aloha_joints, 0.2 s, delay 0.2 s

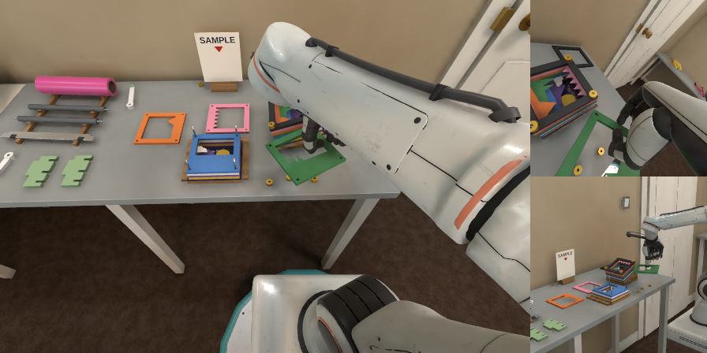R joints -25 -24 128 -67 92 70, 418 15 887, 2 -2 -100, 47 -88 3, 1, tips 25 51 155, 26 83 156, 9 64 89, -14 60 80, -31 59 73. Torso joints 273. Base. Head 0 54. Camera 13 156 1330, 58 0 -81, 0 -100 0
[-0.440, -0.421, 2.229, -1.171, 1.608, 1.213, 0.01, 0.025, 0.051, 0.155, 0.026, 0.083, 0.156, 0.009, 0.064, 0.089, -0.014, 0.060, 0.080, -0.031, 0.059, 0.073, 0.273, 0.000, 0.000, 0.000, -0.001, 0.949]

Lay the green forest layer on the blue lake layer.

[-0.670, -0.204, 2.030, -1.219, 1.862, 1.387, 0.00, 0.026, 0.062, 0.149, 0.027, 0.072, 0.151, 0.009, 0.064, 0.089, -0.014, 0.061, 0.079, -0.030, 0.059, 0.073, 0.273, 0.000, 0.000, 0.000, -0.001, 0.948]
